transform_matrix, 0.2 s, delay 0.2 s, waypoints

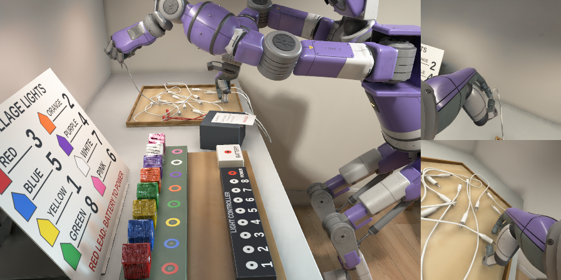R 513 -181 12, 0 0 -100, 18 -98 0, 17, tips 17 23 106, 17 67 108, 6 43 74, -10 41 66. L 821 75 232, 39 -55 -74, -82 -57 0, 1, tips 18 -34 107, 19 -55 109, 6 -45 62, -10 -43 56. Base. Camera 616 1199 465, -4 -92 -40, -100 5 -1
right matrix: 0.984 0.176 -0.003 0.513 0.176 -0.984 -0.002 -0.181 -0.003 0.001 -1.000 0.012; gripper: 0.017; thumb: 0.017 0.023 0.106; index: 0.017 0.067 0.108; middle: 0.006 0.043 0.074; ring: -0.010 0.041 0.066
left matrix: 0.426 -0.818 0.385 0.821 -0.606 -0.575 -0.550 0.075 0.671 0.001 -0.741 0.232; gripper: 0.001; thumb: 0.018 -0.034 0.107; index: 0.019 -0.055 0.109; middle: 0.006 -0.045 0.062; ring: -0.010 -0.043 0.056
base: 0.000 0.000 0.000

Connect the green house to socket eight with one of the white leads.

right matrix: 0.984 0.179 -0.001 0.513 0.179 -0.984 -0.001 -0.181 -0.001 0.001 -1.000 0.002; gripper: 0.012; thumb: 0.017 0.027 0.106; index: 0.017 0.065 0.107; middle: 0.006 0.044 0.073; ring: -0.010 0.040 0.065
left matrix: 0.430 -0.821 0.376 0.821 -0.602 -0.571 -0.557 0.074 0.672 0.013 -0.740 0.234; gripper: 0.000; thumb: 0.020 -0.054 0.093; index: 0.024 -0.033 0.091; middle: 0.006 -0.045 0.063
